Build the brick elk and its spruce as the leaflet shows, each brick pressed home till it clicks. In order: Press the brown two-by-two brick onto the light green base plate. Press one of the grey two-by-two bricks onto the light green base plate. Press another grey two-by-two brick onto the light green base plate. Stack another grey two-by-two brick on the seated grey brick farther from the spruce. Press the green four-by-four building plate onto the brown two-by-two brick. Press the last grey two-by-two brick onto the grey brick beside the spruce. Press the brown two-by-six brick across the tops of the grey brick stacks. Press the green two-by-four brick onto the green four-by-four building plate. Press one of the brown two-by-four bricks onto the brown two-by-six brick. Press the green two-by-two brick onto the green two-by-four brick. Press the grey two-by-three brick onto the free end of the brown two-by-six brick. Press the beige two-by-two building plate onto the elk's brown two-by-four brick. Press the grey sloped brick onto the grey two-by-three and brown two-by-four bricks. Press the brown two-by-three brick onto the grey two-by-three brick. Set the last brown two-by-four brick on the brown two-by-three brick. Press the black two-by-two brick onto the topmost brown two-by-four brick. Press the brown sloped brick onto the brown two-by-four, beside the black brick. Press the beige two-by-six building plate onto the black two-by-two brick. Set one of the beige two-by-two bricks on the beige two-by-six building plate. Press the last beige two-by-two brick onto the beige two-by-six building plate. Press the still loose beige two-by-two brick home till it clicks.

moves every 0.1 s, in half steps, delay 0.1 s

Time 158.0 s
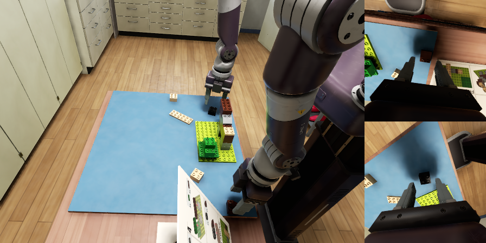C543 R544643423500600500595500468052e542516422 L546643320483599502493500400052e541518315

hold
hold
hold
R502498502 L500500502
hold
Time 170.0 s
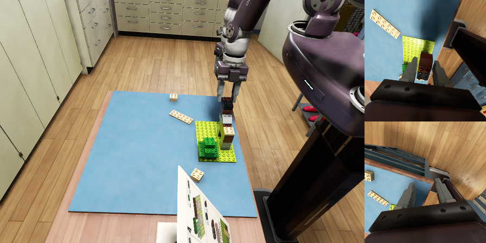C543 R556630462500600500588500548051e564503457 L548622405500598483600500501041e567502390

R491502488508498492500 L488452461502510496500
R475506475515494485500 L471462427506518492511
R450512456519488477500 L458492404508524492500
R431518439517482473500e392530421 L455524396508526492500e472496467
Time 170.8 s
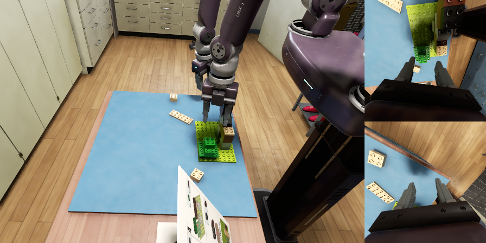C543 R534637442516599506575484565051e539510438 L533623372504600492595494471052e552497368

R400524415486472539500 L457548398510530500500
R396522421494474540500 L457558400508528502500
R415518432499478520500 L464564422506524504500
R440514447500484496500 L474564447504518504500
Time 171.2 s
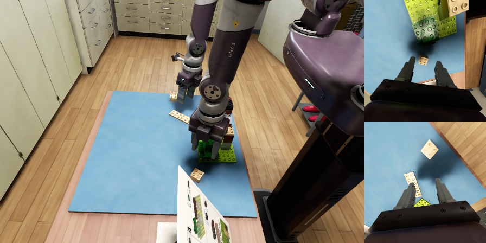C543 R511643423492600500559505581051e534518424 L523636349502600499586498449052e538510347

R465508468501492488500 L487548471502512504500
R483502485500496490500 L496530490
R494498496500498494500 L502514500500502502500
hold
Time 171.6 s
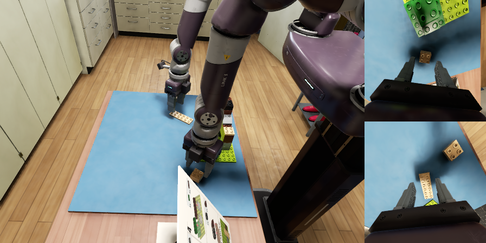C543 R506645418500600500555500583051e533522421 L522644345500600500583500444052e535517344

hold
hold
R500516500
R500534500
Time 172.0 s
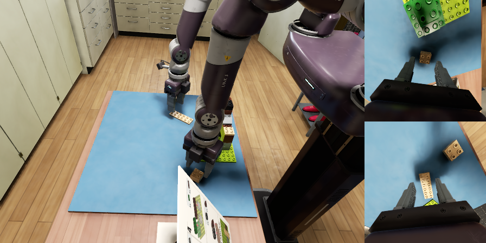C543 R505645418500600500555500583051e533522421 L522644345500600500583500444052e535517344

R502538500
R502532500
R502524500
R502516500
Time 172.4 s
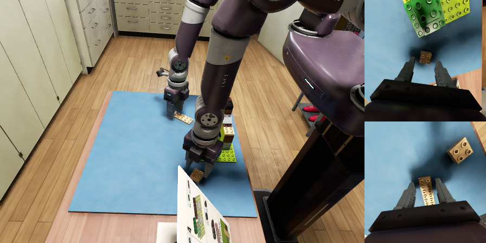C543 R506654418500600500555500583051e531531421 L522644346500600500583500444052e535517344

R502508500
R504504500
hold
hold
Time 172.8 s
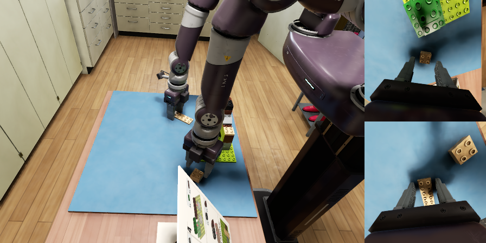C543 R506655418500600500555500583051e531532421 L522644345500600500583500444052e535517344

R502498500500500500460
R502498500500500500460
R502498500500500500460
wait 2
R502498500500500502466
hold
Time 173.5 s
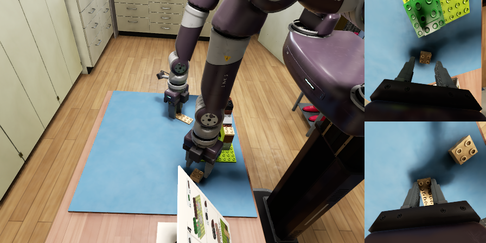C543 R506655418500600500555500583031e531532421 L522644345500600500583500444052e535517344

hold
hold
hold
R502476500500498500500
R504448500500494500500
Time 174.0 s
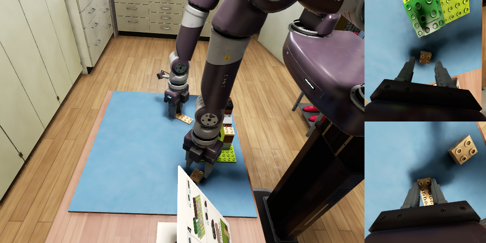C543 R506653418499600500555500584031e531530421 L522644346500600500583500444052e535517344

R508414496500484500500
R516390493500474498500
R531382485500470498500
R543388476500468498500
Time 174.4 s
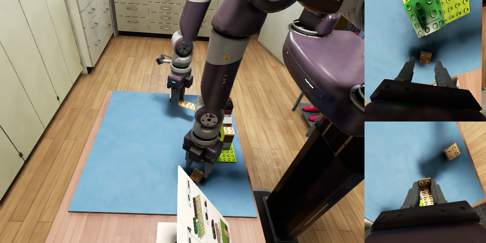C543 R508635417499600500543501590031e535516420 L522644346500600500583500444052e535517344

R564406463500466498500
R582426452500466498500
R597452442500466498500
R605474439500468498500
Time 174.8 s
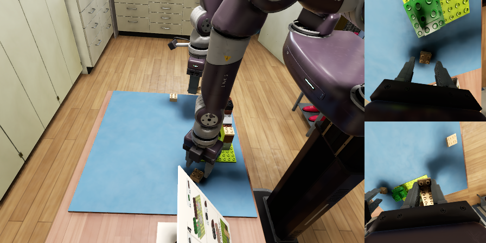C543 R525616407499600500516500599031e550492413 L522644345500600500583500444052e535517344

R597490444500474498500
R578500456500480498500
R549510474498488498500
R523516489
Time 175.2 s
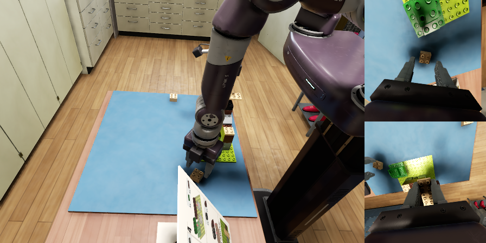C543 R541615398499600500501500600031e556489404 L522644345500600500583500444052e535517344

R506512498
R502504500
L502498500
hold
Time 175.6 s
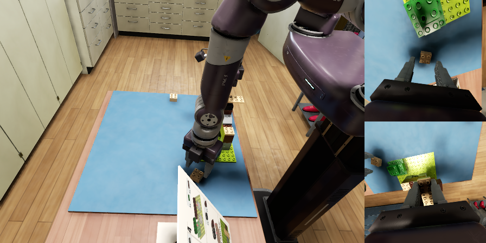C543 R542617397500600500501500600031e555491403 L521644345500600500583500444052e535517344

hold
R502498500
R502502500 L502508500
R502508500 L502526502500498500500
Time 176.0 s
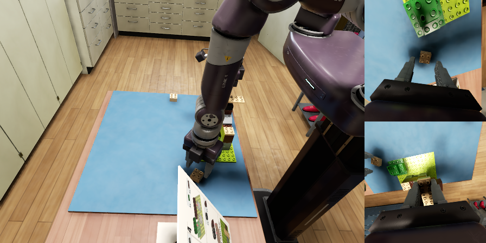C543 R542617397500600500500500600031e555491403 L522645345500600500583500444052e534518344

R500510500 L500536502
R500508500 L500538500500498502500
R502506500 L502532500
R504504500 L502520500
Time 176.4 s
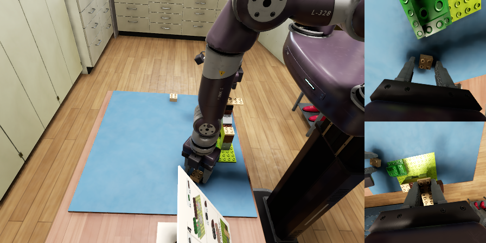C543 R541619397500600500500500600031e554492402 L521653345500600500584500445052e533526344

L502510500
hold
hold
L502498502500500500460
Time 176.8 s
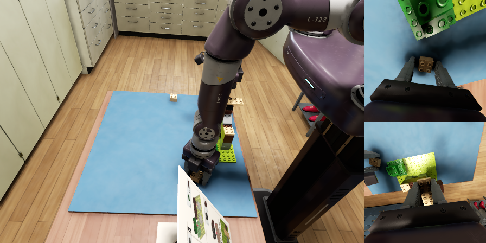C543 R541619397500600500500500600031e554493402 L521654345500600500584500445052e532527344

L502498502500500500460
L502498500500500500466
hold
hold
hold
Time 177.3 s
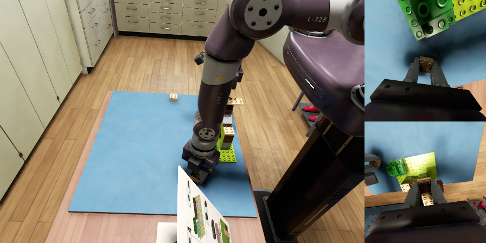C543 R541619397500600500500500600031e554493402 L522654345500600500584500445031e532527344

R504500502500500500500
R504498502
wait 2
R504500500
R504502500
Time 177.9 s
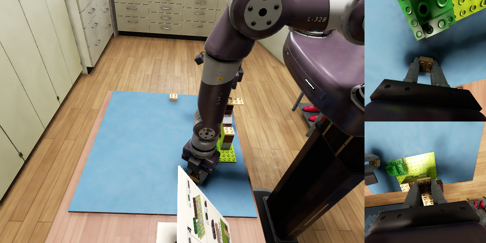C543 R542619397500600500500500600031e554492402 L522654345500600500584500445031e532527344

R502502500
R502502502
hold
hold
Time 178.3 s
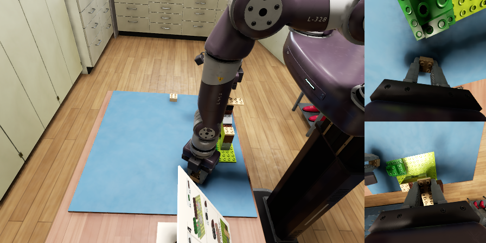C543 R542619397500600500500500600031e554493402 L522654345500600500584500445031e532527344

R502502500500500500510
hold
R502502500500500502500
hold
hold
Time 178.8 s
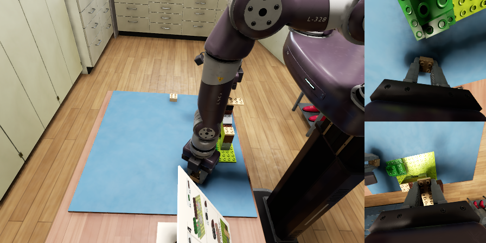C543 R542619397500600500500500600040e554493402 L522654345500600500584500445031e532527344

hold
R502494502
R502486502
R504482502
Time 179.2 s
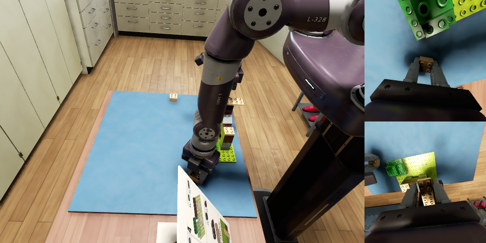C543 R542619397500600500500500600041e554492403 L521654345500600500584500445031e532527344

R504482500
R512486501500500500460
R532492501
R540496502
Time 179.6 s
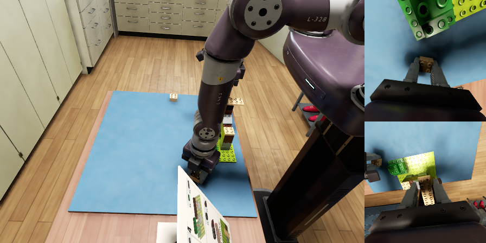C543 R543616397500600500500500600039e556490403 L522654345500600500584500445031e532527344

R532498501
R520500501
R508504500
R502510500
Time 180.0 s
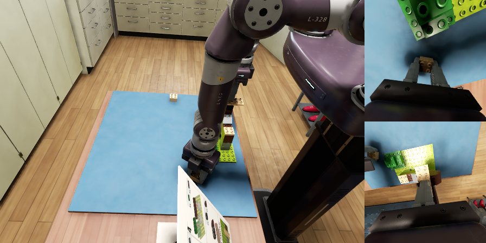C543 R549616397500600500500500600000e558489402 L522654345500600500584500445031e532527344

R502516500
R502518500
R502522500
R502514500
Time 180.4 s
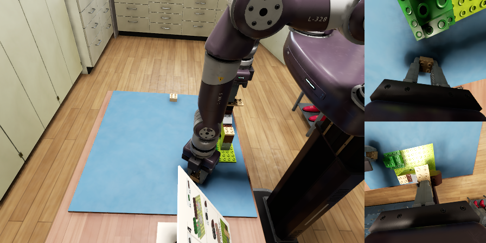C543 R549617397500600500500500600000e557490401 L522654345500600500584500445031e532527344

R502506500
R502496500
R502488500
R504484502
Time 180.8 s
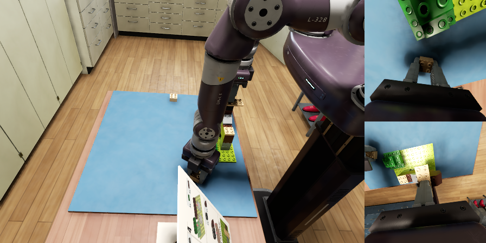C543 R549617397500600500500500600000e558489401 L521654345500600500584500445031e532527344

R504490502
hold
hold
hold
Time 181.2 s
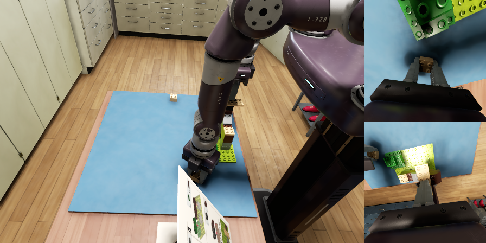C543 R549615397500600500500500600000e559488402 L522654345500600500584500445031e532527344

R491484512500510500540 L502478502500504500500
R481474525500520500540 L504452506500510500500
R460486546500536502540 L511428523500522500500
R439506567500550502521 L518412543500534500500
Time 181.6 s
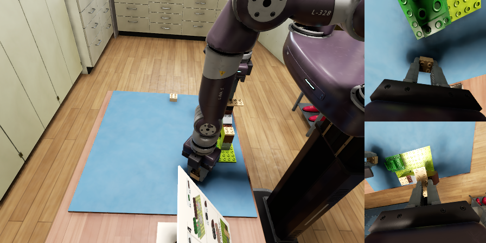C543 R546612401500600500511500599040e558486408 L522647346499600500580501441031e535518346

R431518573500556500500 L523412561500540498500
R433522571502558500500 L529422573498544498500
R437524567502558502500 L532432584500546498500
R441522563502558502500 L536438588500548498500
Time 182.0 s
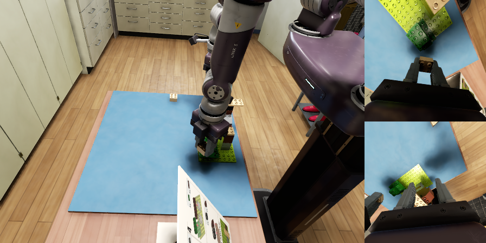C543 R531616416500600500551500586051e549492420 L527629360499600500558500419031e544502357

R441522561502558502500 L536442590500548500500
R441524561502558502500 L536446590500548500500
R441528561500558502500 L536446592502546498500
R441534559500558502500 L536450590502542498500
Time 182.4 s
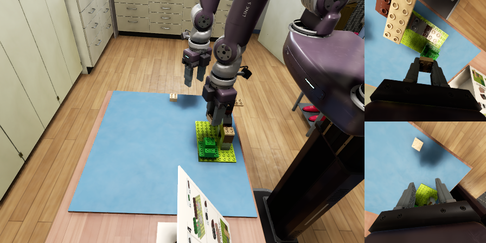C543 R518622429500600500583500556051e542500430 L534617380499600499526500403031e557492369

R443546557502558502500 L532472582500534498500
R447556554502558502500 L525494567500526498500
R460564540502550502500 L516508539502516498500
R473566525502540504500 L507516512502508500500
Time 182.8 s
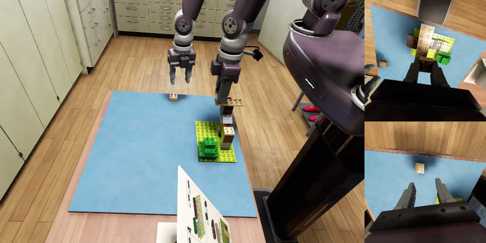C543 R506633442501600500599499516051e536514438 L540612396500600499503499400031e563492377

R487548511502526504500
R498526502502514502500
R502510498
R502502498 L504500498
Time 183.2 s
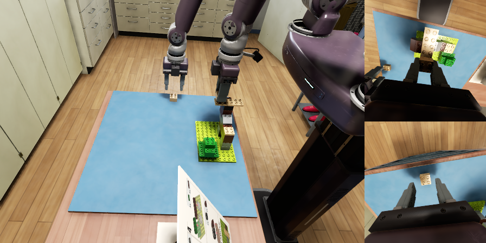C543 R504642444500600501600500499051e534521439 L540614397500600500501500400031e562493377

hold
hold
hold
hold
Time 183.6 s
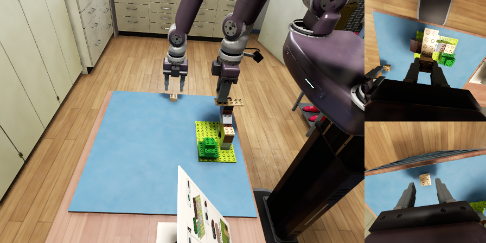C543 R504643444499600501600501499051e534521439 L540614397500600500501500400031e562493377

R502498496 L502498496
R502498494
L502498496
hold
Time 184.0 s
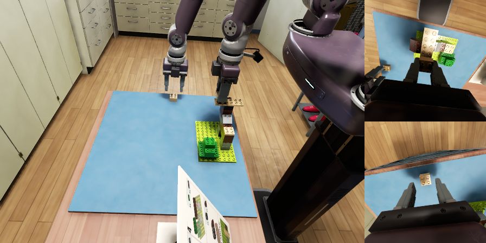C543 R504643444499600501600501499051e534521439 L540614397500600500501500400031e562493377

hold
hold
R502516496 L500502500
R502536494498502500500 L498506500
R502542496 L500508498
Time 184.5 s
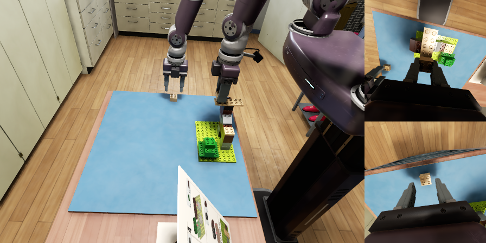C543 R504645443500600501600500499051e533525439 L540615397499600500501500400031e562493377

R502538498500500500500 L502506498
R502526498 L502504498
R502514498 L502502498
R502504498 L502500498
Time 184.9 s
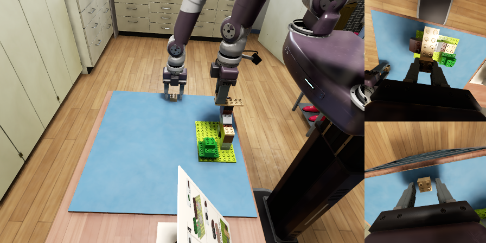C543 R504653443500600500600500498051e532531439 L540617397500600500501500400031e561495378

hold
R502498498
R502498498500500500460
R502498498500500500460 L502500498
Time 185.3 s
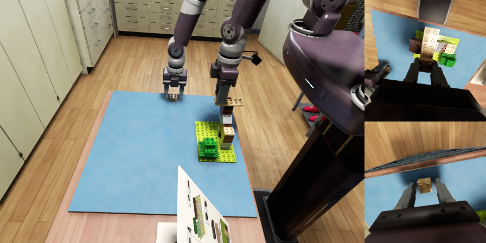C543 R504654443500600500600500498051e532532439 L540617397500600500501500400031e561495378

R502498498500500500460
hold
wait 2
L502500498500500500510
hold
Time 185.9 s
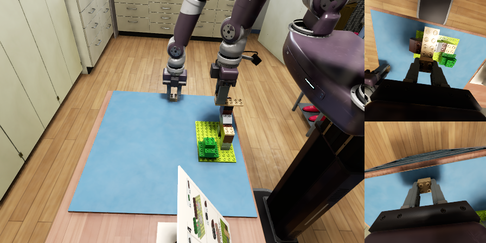C543 R504654443500600500600500498030e532532439 L540617397500600500501500400031e561495378

hold
hold
R502486498 L502486498
R504464496 L502464498
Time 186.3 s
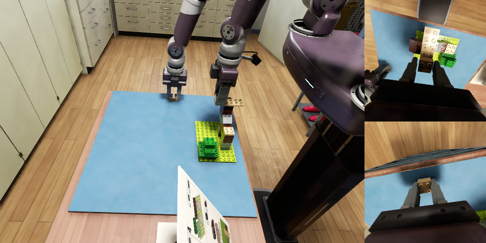C543 R504653443500600500600500498030e532531439 L540616397500600500501500400041e562494378

R519440485 L495450478500500500519
R540418466 L483448443
R558412449 L470466415
R571420437 L463498398
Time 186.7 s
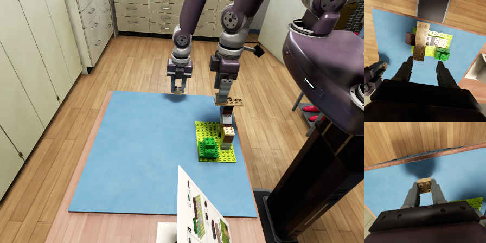C543 R511637437499600500600501498030e536514434 L536606387500600500501500400060e562486368

R575430433 L463520400
R577434434 L466526412
R581436434498498498500 L475520435
R583434432 L486512461
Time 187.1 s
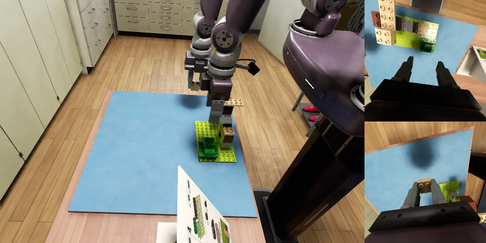C543 R525624424499600501600501499030e543500426 L529610369500600500501500400060e556488359

R583434432 L495506480
R581436432 L500502492500500500500
R583444430
R587454428
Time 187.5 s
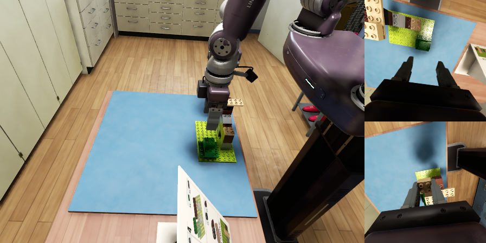C543 R545608408499600501600501499030e561483413 L527612365500600500501500400060e553490356

R577482436
R558524451
R535542470498500498500
R515536487
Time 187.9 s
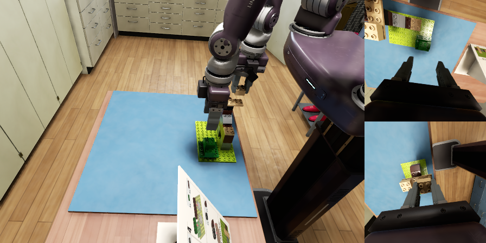C543 R557610397500600500600500499030e566484403 L527612365500600500501500400060e553490356

R506522496
hold
hold
hold
